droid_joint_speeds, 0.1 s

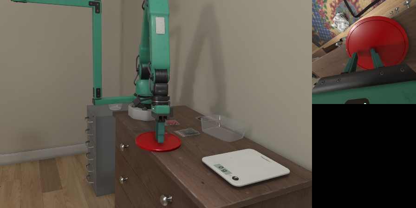R joints 15 17 138 13 90, 330 -91 27, 21 -6 -98, -94 27 -21, 40. Camera 1123 -503 408, -86 42 -27, 43 90 5

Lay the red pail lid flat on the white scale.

[0.21, -0.11, 0.18, -0.08, -0.03, 0.64]
